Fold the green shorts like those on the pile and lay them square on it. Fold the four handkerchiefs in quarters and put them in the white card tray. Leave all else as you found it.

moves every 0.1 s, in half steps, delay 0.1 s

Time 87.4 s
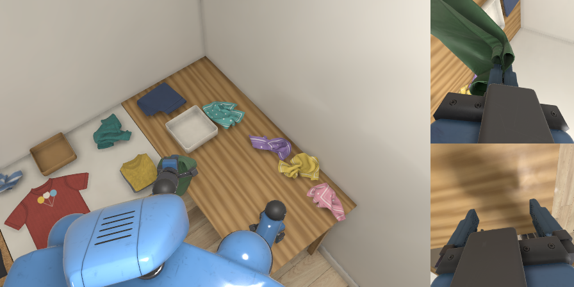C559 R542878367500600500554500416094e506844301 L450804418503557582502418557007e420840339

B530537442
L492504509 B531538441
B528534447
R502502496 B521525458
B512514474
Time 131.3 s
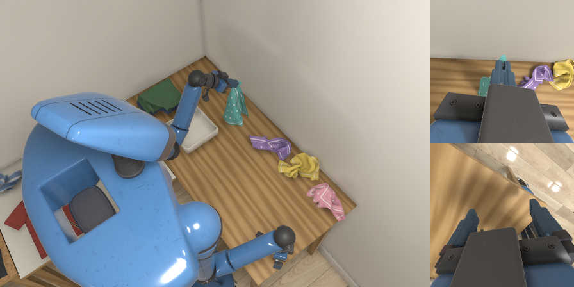C559 R548877343501600500477500403094e475844322 L511819521572558538547500412002e436834445

L504416476509504485500
L507422467508504486500
L509432459506502487500
L517444444506504487500
L523454431504506488500
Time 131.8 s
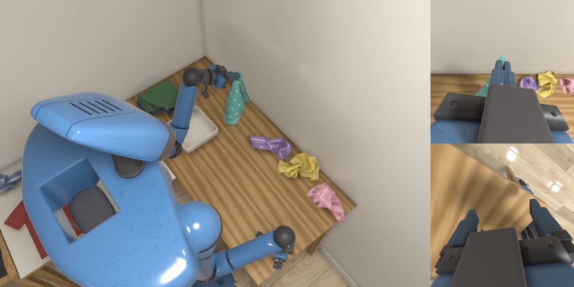C559 R548877343501600500477500403094e475844322 L513798511580545540545500410002e438833446

L525460427505504490500
L524462426505504490500
L524460426505506490500
L522460427505506490500
L522470427504506491500
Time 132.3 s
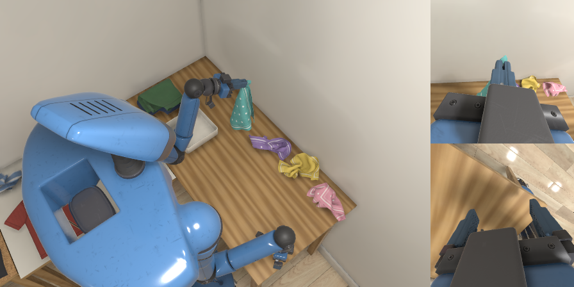C559 R548877343501600500477500403094e475844322 L520786491586535538540500408002e441835440

L522480427502506492500
L519490426501506494500
L518500424501508497500
L519504426501508497500
L518504427501508497500
